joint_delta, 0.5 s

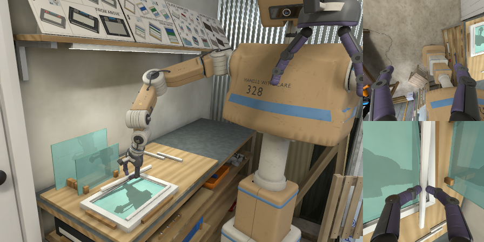R joints 70 39 -110 73 -68 -25 -147, 370 -469 76, 0 -41 -91, 10 -91 40, 7, tips 0 -11 145, 0 12 146. L joints 156 5 -145 82 -60 70 -117, 395 210 564, 0 0 -100, 0 -100 0, 126, tips 0 75 146, 0 -74 147. Torso joints 681. Base. Camera 879 355 607, -68 -68 -28, -72 70 4

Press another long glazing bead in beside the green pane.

R506437476399561527370493t500514494i500479490 L501500501501500500501500 B500500500
